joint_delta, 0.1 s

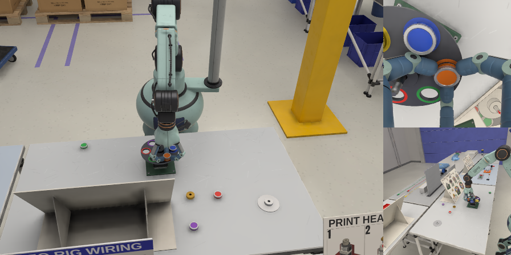R joints -1 20 108 -1 44 -5, 450 9 74, 0 -1 -100, 99 12 0, 25, tips 0 -21 131, 18 10 132, -18 10 131. Torso joints 269. Base. Camera 1454 64 990, -79 2 -61, 1 100 2

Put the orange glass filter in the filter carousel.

R500503500500497500506t500496500i503502500m497502500 B500500500
